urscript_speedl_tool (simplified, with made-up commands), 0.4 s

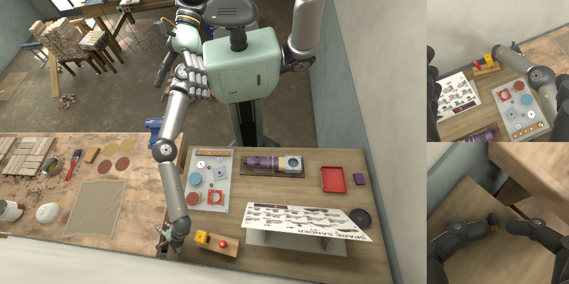R -435 1074 66, -50 84 -20, -57 -15 81, 15, tips 0 -17 129, 23 101 131, 0 15 130, -23 100 131. L -177 380 394, -34 61 -71, -83 15 53, 126, tips 0 76 145, 23 -74 147, 0 -74 147, -23 -74 147. Base. Camera 1087, -18 85 49, 98 21 0

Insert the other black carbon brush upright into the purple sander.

right: speedl(in_tool([-0.013, -0.002, 0.021, -0.01, -0.01, 0.02]), a=5)
right: rq_move(225)
right: set_thumb([0.000, 0.000, 0.000])
right: set_index([0.000, 0.000, 0.000])
right: set_middle([0.000, 0.000, 0.000])
right: set_ring([0.000, 0.000, 0.000])
left: speedl(in_tool([0.000, 0.000, 0.000, 0.00, 0.00, 0.00]), a=5)
left: rq_move(0)
left: set_thumb([0.000, 0.000, 0.000])
left: set_index([0.000, 0.000, 0.000])
left: set_middle([0.000, 0.000, 0.000])
left: set_ring([0.000, 0.000, 0.000])
set_base([0.000, 0.000, 0.000])
